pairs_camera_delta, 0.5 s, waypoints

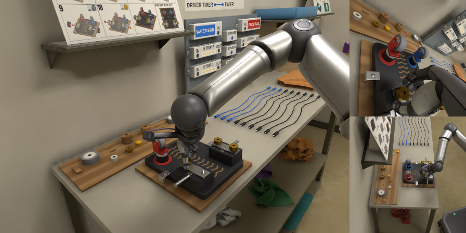R 30 114 610, 5 91 40, 8 -41 91, 34, tips 12 16 104, 20 62 105, 5 62 105, -9 34 54. Base. Camera 426, -5 -91 -40

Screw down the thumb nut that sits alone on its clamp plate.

position x=-1 y=+0 z=-1 rotation rx=-3.0 ry=-52.2 rz=-23.1 grip=-1 thumb thumb_x=+0 thumb_y=+0 thumb_z=+0 index index_x=+0 index_y=+0 index_z=+0 middle middle_x=+0 middle_y=-1 middle_z=+0 ring ring_x=+0 ring_y=+0 ring_z=+1 | base forward=+0 left=+0 turn_left=+0.0
